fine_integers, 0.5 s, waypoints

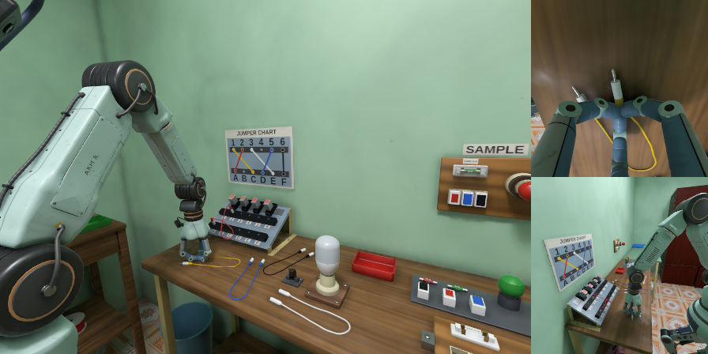R 390 123 1, 1 1 -100, 87 -50 1, 0, tips 0 -6 133, 7 4 134, -5 4 134. Base. Camera -100 -491 418, 82 55 -19, 55 -84 -5
38997,12300,88,27174,15750,234,0,0,-559,13262,741,433,13401,-515,351,13394,0,0,0

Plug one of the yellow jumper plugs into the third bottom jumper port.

39454,12393,2135,29311,12682,807,352,0,506,12463,-929,-518,12006,928,-499,11988,-30,-7,1
